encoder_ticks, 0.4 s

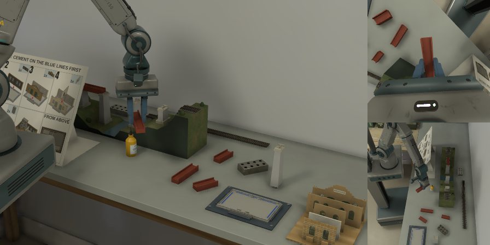R joints 35 22 -15 125 9 34 93, 323 -299 162, 0 0 -100, -50 87 0, 23. Torso joints 583. Camera -1038 -855 788, 88 27 -40, 30 -95 2
2449,2294,1873,3471,2154,2439,3103,23,583

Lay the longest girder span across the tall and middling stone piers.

2334,2304,1944,3389,2101,2509,3060,17,583
